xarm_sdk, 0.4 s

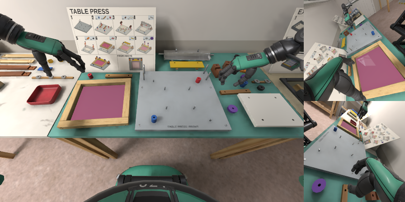R 487 -338 89, -2 5 -100, 28 96 4, 38, tips 15 20 124, 24 73 125, 6 74 125, -10 40 66, -21 39 60. L 480 328 158, 0 0 -100, -26 97 0, 96, tips 15 12 123, 24 -105 124, 6 -106 125, -10 -40 66, -21 -39 60. Base. Head 0 46. Camera 144 0 440, 57 0 -82, 0 -100 0
right.set_servo_cartesian([487.4, -337.8, 89.2, 177.6, -2.0, 163.7])
right.set_gripper_position(336)
right.move_thumb(14.6, 20.4, 123.7)
right.move_index(23.8, 73.1, 125.2)
right.move_middle(6.5, 73.6, 125.0)
right.move_ring(-9.8, 40.0, 66.0)
right.move_little(-21.1, 38.8, 59.7)
left.set_servo_cartesian([479.7, 327.9, 158.4, -180.0, 0.3, -165.1])
left.set_gripper_position(850)
left.move_thumb(15.1, 12.3, 123.0)
left.move_index(23.9, -105.4, 124.3)
left.move_middle(5.9, -106.2, 125.3)
left.move_ring(-10.2, -40.1, 65.9)
left.move_little(-21.4, -39.3, 59.6)
base.move(0.0, 0.0, 0.0)
head.move(0.1, 46.3)

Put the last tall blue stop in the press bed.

right.set_servo_cartesian([538.8, -450.1, 87.8, 179.4, -0.3, 153.0])
right.move_thumb(14.7, 21.2, 123.7)
right.move_index(23.7, 72.8, 125.2)
right.move_middle(6.0, 73.5, 125.0)
right.move_ring(-9.9, 40.5, 65.7)
right.move_little(-21.3, 39.2, 59.3)
left.set_servo_cartesian([479.9, 328.0, 158.2, -180.0, 0.2, -165.1])
left.move_thumb(15.1, 12.0, 123.1)
left.move_index(23.1, -105.7, 124.2)
left.move_middle(6.0, -106.2, 125.3)
left.move_ring(-10.5, -41.0, 66.5)
left.move_little(-20.7, -38.8, 60.3)
